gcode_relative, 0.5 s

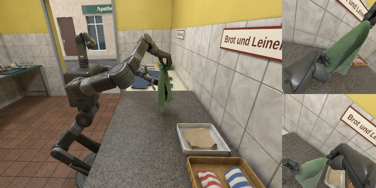R 565 -62 383, 20 11 -97, 98 3 21, 0, tips 13 46 123, 21 53 126, 3 53 126, -13 47 121, -28 49 109. L 524 21 200, -6 -89 -44, -100 8 -4, 26, tips 15 -26 124, 21 -67 125, 4 -67 125, -12 -68 121, -27 -70 109. Base. Camera 376 -971 604, 2 91 -41, 100 -3 -3

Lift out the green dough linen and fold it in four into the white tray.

T2 G91 G1 X0.1 Y-6.2 Z-3.5 A-0.2 B0.1 C-0.1 S26.1
